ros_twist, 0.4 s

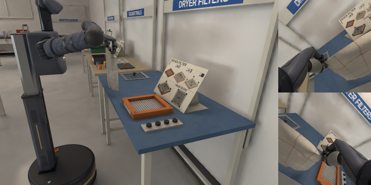R 457 -81 1195, 19 3 -98, 97 15 20, 0, tips 14 42 124, 21 53 126, 2 46 125, -12 47 122, -28 49 109. L 444 168 1192, 20 0 -98, -98 -5 -20, 0, tips 14 -43 124, 22 -50 126, 4 -52 126, -13 -47 122, -28 -48 110. Base. Camera 265 -1396 1388, 27 90 -36, 96 -28 0

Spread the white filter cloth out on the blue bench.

right_twist: {linear: {x: -0.001, y: -0.001, z: -0.002}, angular: {x: 0.00, y: 0.00, z: 0.00}}
right_gripper: {position: 0.000}
right_thumb: {thumb_x: 0.000, thumb_y: 0.000, thumb_z: 0.000}
right_index: {index_x: 0.000, index_y: 0.000, index_z: 0.000}
right_middle: {middle_x: 0.000, middle_y: 0.000, middle_z: 0.000}
right_ring: {ring_x: 0.000, ring_y: 0.000, ring_z: 0.000}
right_little: {little_x: 0.000, little_y: 0.000, little_z: 0.000}
left_twist: {linear: {x: 0.000, y: 0.002, z: 0.001}, angular: {x: 0.03, y: 0.00, z: 0.00}}
left_gripper: {position: 0.000}
left_thumb: {thumb_x: 0.000, thumb_y: 0.000, thumb_z: 0.000}
left_index: {index_x: 0.000, index_y: 0.000, index_z: 0.000}
left_middle: {middle_x: 0.000, middle_y: 0.000, middle_z: 0.000}
left_ring: {ring_x: 0.000, ring_y: 0.000, ring_z: 0.000}
left_little: {little_x: 0.000, little_y: 0.000, little_z: 0.000}
cmd_vel: {linear: {x: 0.000, y: 0.000}, angular: {z: 0.000}}
